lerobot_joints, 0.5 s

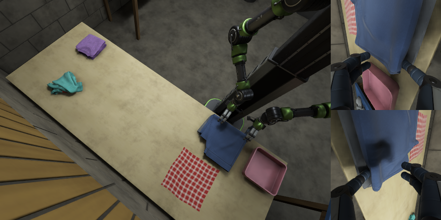R joints -48 -31 99 -5 -64 51, 288 -115 80, 72 -1 -69, 69 -1 72, 64, tips 0 -42 146, 12 40 147, -12 39 146. L joints -53 -28 98 -5 -66 55, 292 85 81, 72 -1 -69, -69 1 -72, 64, tips 0 42 146, 12 -40 146, -12 -40 147. Torso joints 827. Base. Camera 838 -302 1113, -33 -14 -93, -59 80 8
{"right_j1.pos": -48.2, "right_j2.pos": -30.8, "right_j3.pos": 99.0, "right_j4.pos": -5.0, "right_j5.pos": -64.4, "right_j6.pos": 51.1, "right_grip.pos": 51, "right_thumb_x.pos": 0.0, "right_thumb_y.pos": -41.6, "right_thumb_z.pos": 145.9, "right_index_x.pos": 11.5, "right_index_y.pos": 40.3, "right_index_z.pos": 146.8, "right_middle_x.pos": -11.5, "right_middle_y.pos": 39.5, "right_middle_z.pos": 146.4, "left_j1.pos": -53.5, "left_j2.pos": -27.7, "left_j3.pos": 97.6, "left_j4.pos": -5.5, "left_j5.pos": -66.2, "left_j6.pos": 54.7, "left_grip.pos": 51, "left_thumb_x.pos": 0.0, "left_thumb_y.pos": 41.6, "left_thumb_z.pos": 145.6, "left_index_x.pos": 11.5, "left_index_y.pos": -40.2, "left_index_z.pos": 146.3, "left_middle_x.pos": -11.5, "left_middle_y.pos": -39.8, "left_middle_z.pos": 146.8, "t1.pos": 827.5, "forward.pos": 0.0, "left.pos": 0.0, "turn_left.pos": 0.0}

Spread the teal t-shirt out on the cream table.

{"right_j1.pos": -56.5, "right_j2.pos": -35.1, "right_j3.pos": 107.1, "right_j4.pos": -5.4, "right_j5.pos": -68.9, "right_j6.pos": 59.2, "right_grip.pos": 51, "right_thumb_x.pos": 0.0, "right_thumb_y.pos": -41.7, "right_thumb_z.pos": 145.9, "right_index_x.pos": 11.5, "right_index_y.pos": 40.3, "right_index_z.pos": 146.7, "right_middle_x.pos": -11.5, "right_middle_y.pos": 39.6, "right_middle_z.pos": 146.3, "left_j1.pos": -61.0, "left_j2.pos": -31.7, "left_j3.pos": 105.8, "left_j4.pos": -5.8, "left_j5.pos": -71.1, "left_j6.pos": 61.9, "left_grip.pos": 51, "left_thumb_x.pos": 0.0, "left_thumb_y.pos": 41.7, "left_thumb_z.pos": 145.6, "left_index_x.pos": 11.5, "left_index_y.pos": -40.5, "left_index_z.pos": 147.0, "left_middle_x.pos": -11.5, "left_middle_y.pos": -39.7, "left_middle_z.pos": 146.9, "t1.pos": 827.5, "forward.pos": 0.0, "left.pos": 0.1, "turn_left.pos": 0.0}
